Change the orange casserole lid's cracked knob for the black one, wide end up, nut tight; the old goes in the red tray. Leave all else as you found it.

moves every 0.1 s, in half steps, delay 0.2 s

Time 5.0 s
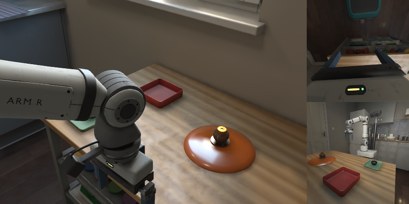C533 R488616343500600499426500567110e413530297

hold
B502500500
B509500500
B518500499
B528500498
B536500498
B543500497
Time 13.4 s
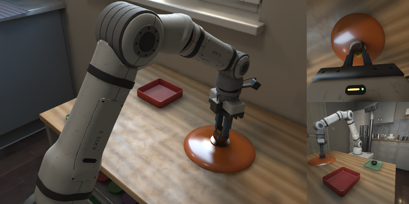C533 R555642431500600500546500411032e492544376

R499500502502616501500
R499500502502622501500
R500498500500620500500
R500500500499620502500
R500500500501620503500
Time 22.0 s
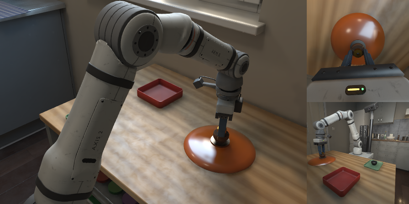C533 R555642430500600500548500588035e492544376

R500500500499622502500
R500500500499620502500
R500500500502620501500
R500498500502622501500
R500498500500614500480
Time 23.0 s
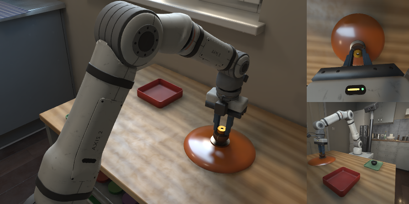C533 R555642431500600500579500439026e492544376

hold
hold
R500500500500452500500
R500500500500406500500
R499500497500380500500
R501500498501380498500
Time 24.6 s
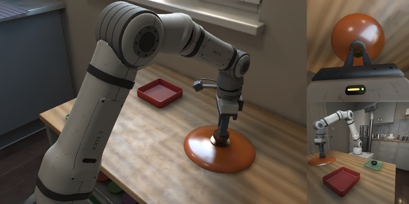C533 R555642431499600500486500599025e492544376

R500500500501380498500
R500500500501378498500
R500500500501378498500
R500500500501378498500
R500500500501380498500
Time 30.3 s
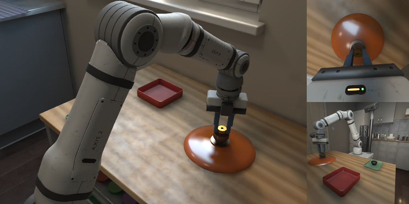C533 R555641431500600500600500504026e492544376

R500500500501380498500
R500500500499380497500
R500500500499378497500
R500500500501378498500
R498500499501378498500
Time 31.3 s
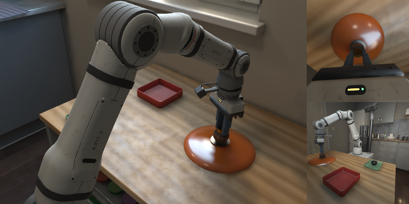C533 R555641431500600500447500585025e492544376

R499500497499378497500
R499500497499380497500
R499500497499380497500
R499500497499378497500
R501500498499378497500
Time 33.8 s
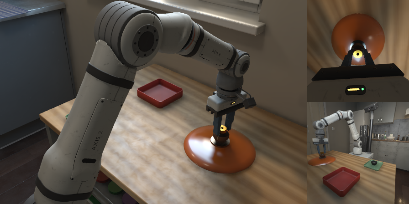C533 R555641430500600500405500468035e492544376

R498500499500620500500
R500500500499620502500
R502500501501622503500
R500500500502622501500
R498498499500620500500
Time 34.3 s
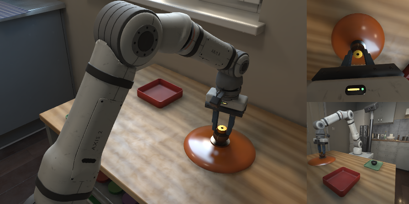C533 R555641431500600500425500566035e492544376

R498500499500620500500
R502500501502620501500
R500500500502622501500
R500498500501622503500
R500500500501622503500
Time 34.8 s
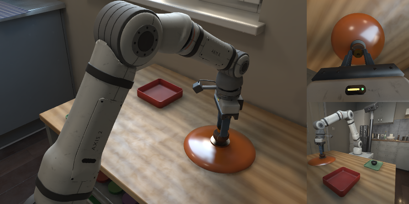C533 R555641431500600500518500598035e491544376

R500500500500620500500
R500500500500620500500
R500498500500620500500
R500500500502622501500
R500500500502620501500
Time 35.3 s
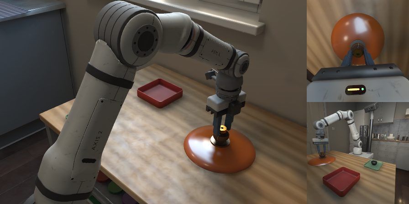C533 R555641431500600500594500534035e492544376

R498500499502620501500
R500498500499614502480
R500500500499580502500
R500500500500540500500
R498500499500514500500
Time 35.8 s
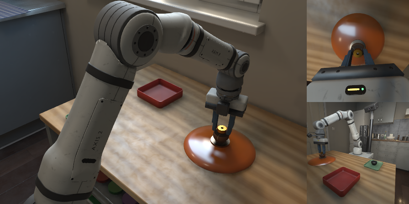C533 R555641431500600500582500443029e492544376

R499500497500504500500
hold
hold
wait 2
R499500497500456500500
R499500497498412499500
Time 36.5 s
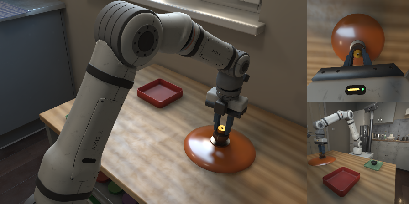C533 R555641431500600500579500438026e492544376

R500500500498386499500
R500500500498386499500
R500500500499386497500
R500500500499386497500
R500500500499386497500
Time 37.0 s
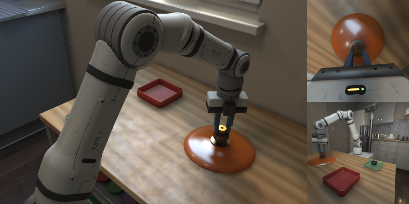C533 R555641430500600500598500520025e492544376

R500500500501386498500
R500500500501386498500
R498500499501386498500
R498500499501386498500
R498500499501386498500
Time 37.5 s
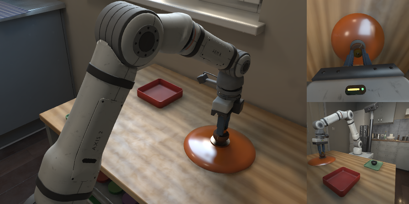C533 R555641431499600500538500593025e492544376

R498500499501386498500
R498500499501386498500
R498500499501386498500
R498500499501386498500
R499500497501386498500
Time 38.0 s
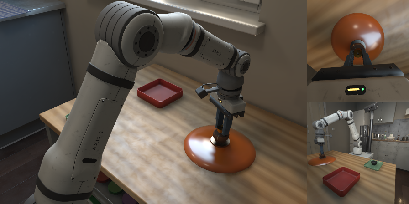C533 R555641431500600500444500583025e492544376

R499500497501386498500
R499500497501386498500
R499498497499388497500
R499498497499388497500
R499498497499386497500
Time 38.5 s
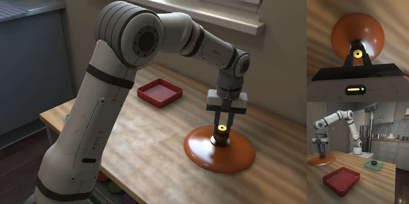C533 R555641431500600500400500500025e492544376

R499498497499386497500
R501498498499386497500
R501498498501386498500
R501498498501386498500
R501498498502386496500
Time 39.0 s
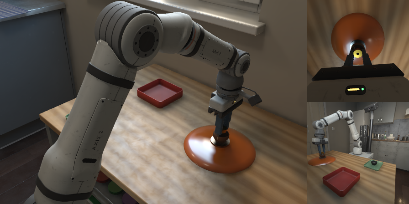C533 R555641431499600500444499417025e492544376

R501496498502386496500
R501494498501386498500
R500496500498394499500
R500498500498430499500
hold
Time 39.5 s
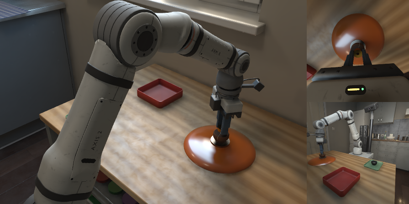C533 R555640431500600500537500407025e491544376

hold
hold
R500484500502516501500
R499472497502530501500
R486466488500540500500
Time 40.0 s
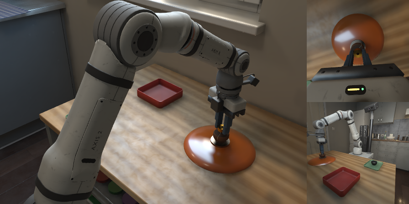C533 R555640431500600500545500411025e491543376

R472474476500542500500
R450484457500542500500
R433498441500542500500
R424516434499542502500
R422528433499542502500
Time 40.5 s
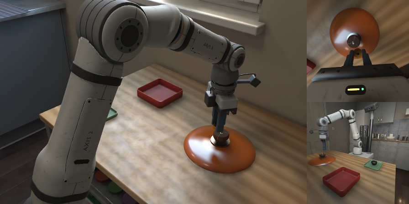C533 R546635423501600500512500401025e482538368

R425544435499540502500
R430556439500540500500
R444566451499542502500
R459568466499542502500
R477562479499542502500
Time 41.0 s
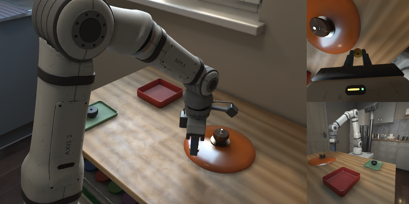C533 R529647408500600500476500403025e472533359

R488552489500540500500
R496534495500534500500
R498518499500524500500
R498506499500512500500
hold
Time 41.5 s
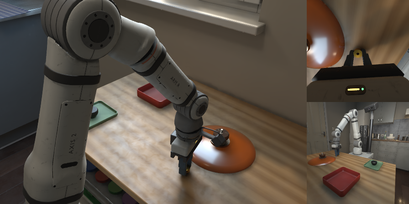C533 R525658405500600500447500415025e475534362

hold
R500500500500500500500
hold
R500500500500500500514
R500500500500500500513
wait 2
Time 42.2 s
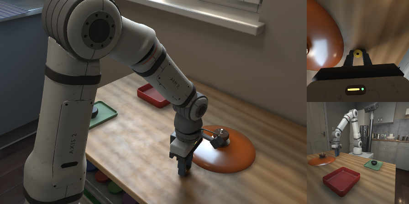C533 R525658405500600500446500416036e475534362

hold
hold
R502484501500516500500
R504464505500532500528
R512442511500542500500
R523432521500542500500
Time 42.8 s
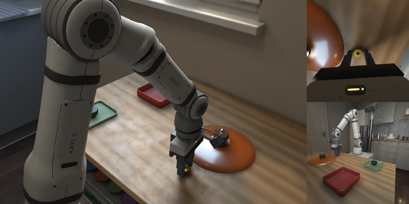C533 R526655405500600500437500422040e474534361

R541428534500542500500
R555432546500542500500
R566446556500542500500
R572460561500542500500
R575476565502540501500
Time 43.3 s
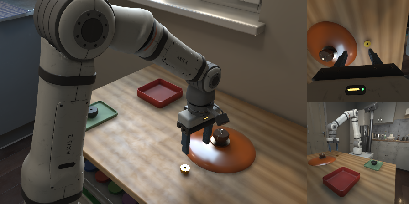C533 R536639414500600500414500450066e475534362

R573488564502540501500
R564500555500542500500
R551508544500540500500
R533514528500534500500
R519518516500524500500
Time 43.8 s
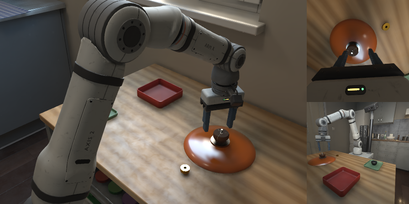C533 R553636428500600500401500483066e488541373

R506512505501514498500
hold
hold
R500500500
hold
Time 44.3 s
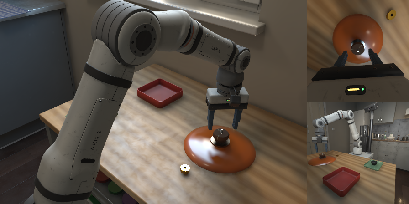C533 R555638430500600500400500495066e491543375

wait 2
R500512500500500500496
R501526503
R501538503
R500540500
R498532499
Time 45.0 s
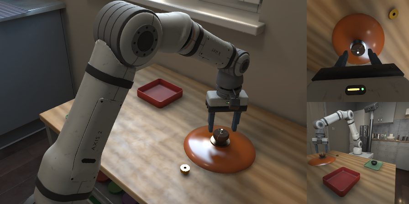C533 R555643431500600500400500495062e492544377

R500522500
R500510500
hold
hold
R500500500500500500473
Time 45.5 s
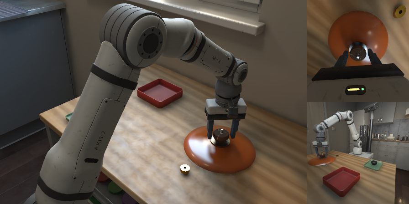C533 R555648431500600500400500495062e493545378

R500500500
hold
hold
hold
hold
hold
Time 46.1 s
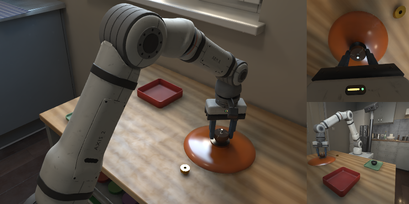C533 R555648431500600500400500495048e493545378

hold
R500482500
R500462500
R500438500
R498430504
R488438519
R475456541
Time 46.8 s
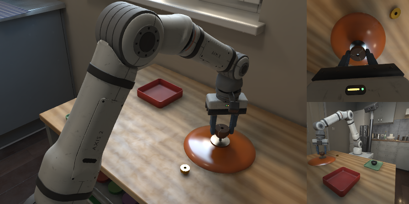C533 R555639431500600500400500495048e491543375

R457476566
R447486585
R440494595
R439498597
R438500594
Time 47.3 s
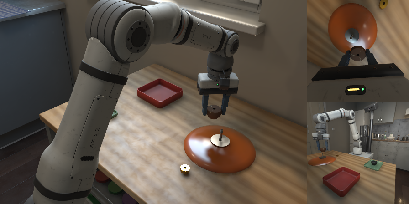C533 R546631445501600499400501495048e487544382

R438504594
R440506595502500501500
R440510595
R438510594
R438512594
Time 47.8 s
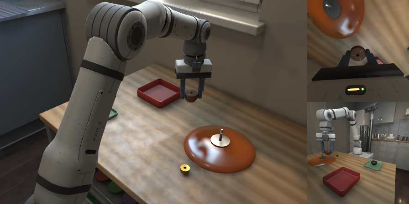C533 R532632469501600500400501495048e484550395

R440514595
R440518595
R441522593
R441524589
R448528579
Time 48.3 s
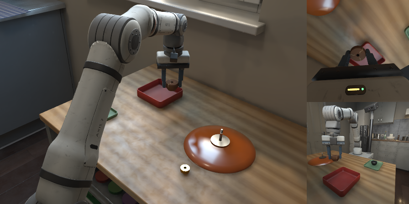C533 R517635492501600500400501495048e480561411

R458530564
R474530543
R485526526
R492516512
hold
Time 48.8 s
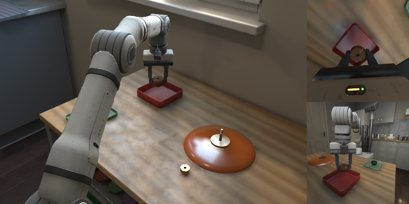C533 R506643509501600500400501495048e478573422

R500498500
hold
hold
R504516497499500502500
R508534497
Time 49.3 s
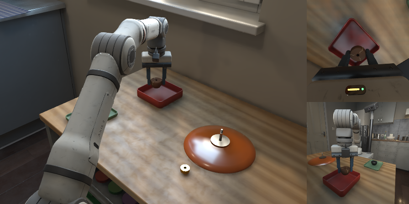C533 R506644510501600500400501495048e478574422

R507550499
R503548499
R498538499
R500522500
R500508500
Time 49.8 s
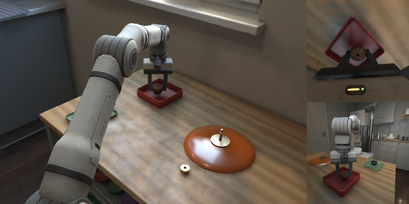C533 R507653509500600500400500495048e479576424

hold
R500506500
hold
hold
R500500500
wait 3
R500500500500500500514
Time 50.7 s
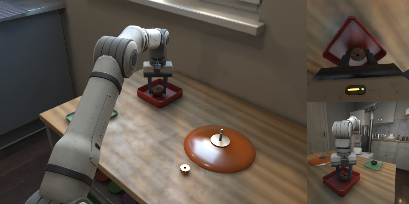C533 R507654510500600500400500495048e479577424

R500500500500500500512
hold
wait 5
R500478500
R497456496500498500510
R483444489
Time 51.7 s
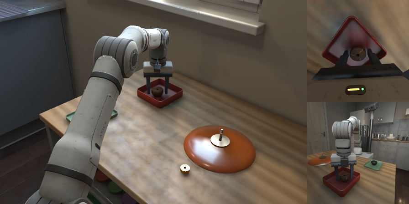C533 R507654510500600500400500495060e479576424

R463452476
R436462463
R414468449
R401476443
R399484439
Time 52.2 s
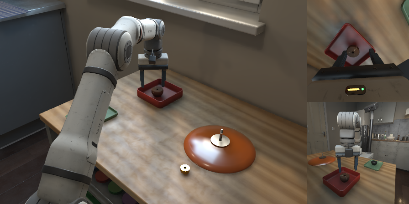C533 R498643504500600500400500494070e472564416

R399490437
R399494439
R399498439
R399502439
R400506440
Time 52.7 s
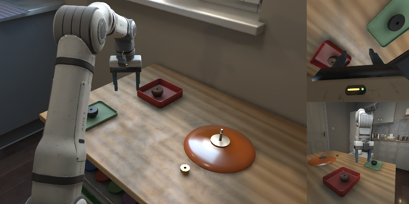C533 R473640489500600500400500494070e460549402

R406508443
R421512453
R437516461
R457518474
R472518484
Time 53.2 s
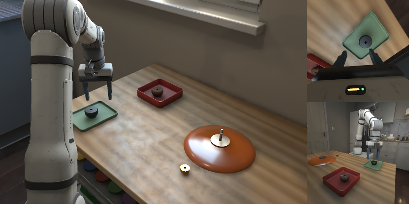C533 R450643476501600500400501494070e451543392

hold
R496504498
hold
hold
hold
hold
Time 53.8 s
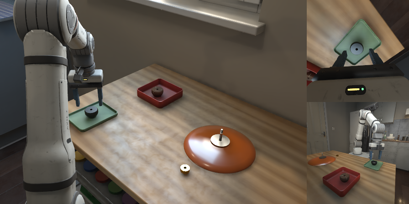C533 R446646473500600500400500494070e450543392

hold
R505512498500502500492
R508524497
R506536496
R503538499
R500532500
R500522500
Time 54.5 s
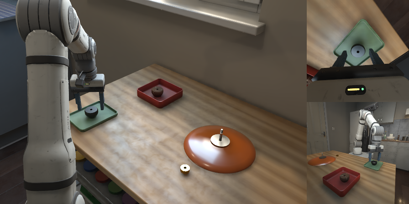C533 R447652472500600500400500495070e450544394

R500510500
R500504500
hold
R500500500500500500473
hold
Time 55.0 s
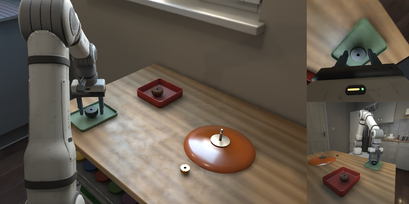C533 R447655472500600500400500495062e450545396

hold
hold
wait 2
R504482497
R512462495500502500500
R531442489502504501500
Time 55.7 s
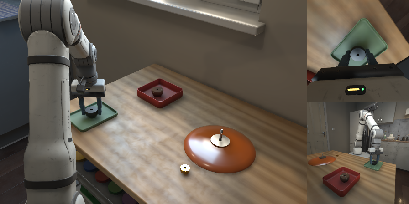C533 R447655472500600500400500495048e451545395

R550436481500504500500
R574440473500504500500
R592448466500504500500
R601458462500504500500
R605464462498504499500
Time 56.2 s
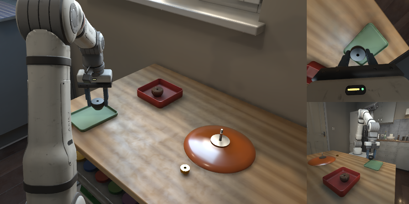C533 R458641468500600500400500498048e456539385

R606472460499504497500
R609478459499504497500
R610482457
R609486459498504499500
R610490460500504500500
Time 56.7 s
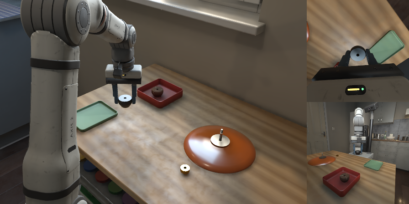C533 R484633458500600500400500501048e463536376

R610490460501504498500
R610492460501504498500
R609496459499504497500
R610498457498504499500
R610500457498504499500
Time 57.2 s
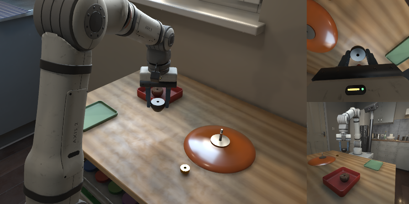C533 R511631448499600501400499505048e471536373

R610504457
R609506459501504498500
R605508462501504498500
R597510464499504497500
R581514469498504499500
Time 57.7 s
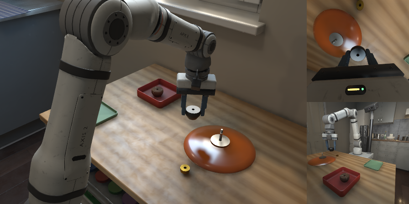C533 R538632437499600501400499508048e482539374

R562514476
R539514484500504500500
R522512491
R509508496
R503502499
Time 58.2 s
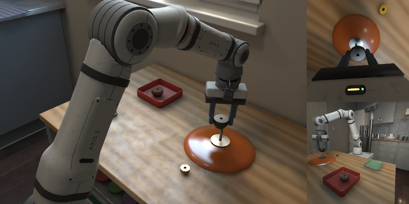C533 R555635431499600500401499511048e490543375

R500500500
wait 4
R500500500
R498502499501500498500
R498506499
R498508499
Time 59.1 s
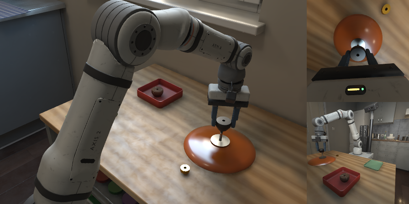C533 R555636431500600500401500511048e490543375

R500510500
R500512500
R500510500
hold
hold
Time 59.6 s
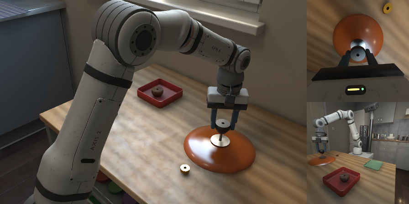C533 R555639431500600500401500511048e491543375

hold
R500510500
R500524500
R500538500
R498542499
R498532499
